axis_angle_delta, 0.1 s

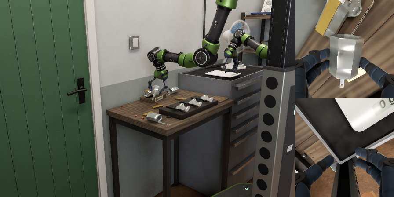R 408 -197 188, 0 0 -100, -28 -96 0, 39, tips 0 -29 145, 12 28 146, -12 28 146. L 559 323 99, 34 11 -93, -63 -71 -32, 48, tips 0 33 145, 12 -32 147, -12 -32 147. Base. Camera -891 1354 558, 80 -53 -28, -56 -83 -2

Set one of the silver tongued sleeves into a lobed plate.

right position: 0.0 0.0 0.0; gripper: 3.9; thumb: 0.0 0.0 0.0; index: 0.0 -0.1 0.0; middle: 0.0 -0.1 0.0
left position: -2.0 -2.2 0.4; rotation: -0.39 0.14 0.91 20.3; gripper: 3.3; thumb: 0.0 -1.0 -0.2; index: 0.0 0.9 -0.1; middle: 0.0 0.9 -0.1
base: 0.0 0.0 0.0
